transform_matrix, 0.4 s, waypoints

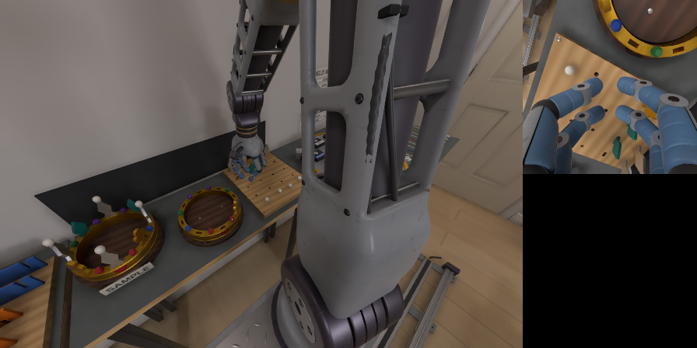R 687 -104 100, 0 1 -100, 86 51 0, 14, tips 18 -15 146, 18 16 147, -18 14 147, -18 -14 147. Camera 301 139 487, 60 -46 -65, -61 -79 0
matrix: -0.512 0.859 -0.002 0.687 0.859 0.512 0.005 -0.104 0.005 0.001 -1.000 0.100; gripper: 0.014; thumb: 0.018 -0.015 0.146; index: 0.018 0.016 0.147; middle: -0.018 0.014 0.147; ring: -0.018 -0.014 0.147

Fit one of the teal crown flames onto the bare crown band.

matrix: -0.065 0.998 0.006 0.771 0.998 0.065 0.001 -0.241 0.000 0.006 -1.000 0.083; gripper: 0.013; thumb: 0.018 -0.015 0.147; index: 0.018 0.015 0.147
